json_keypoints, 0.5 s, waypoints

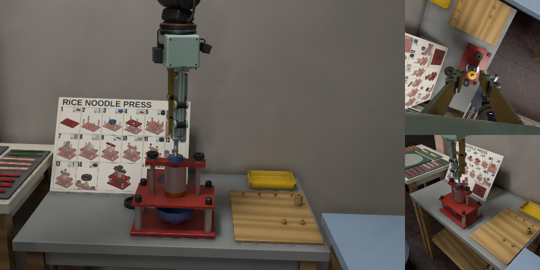R 657 200 1035, 1 0 -100, -15 -99 0, 44. Camera 194 -965 1406, 40 87 -30, 91 -41 3
{"arm": {"points": [655.9, 199.6, 1155.3, 661.3, 231.5, 1035.4, 651.9, 167.9, 1035.3]}}

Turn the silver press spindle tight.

{"arm": {"points": [656.0, 199.6, 1155.1, 657.3, 217.2, 1035.1, 655.9, 182.3, 1035.0]}}
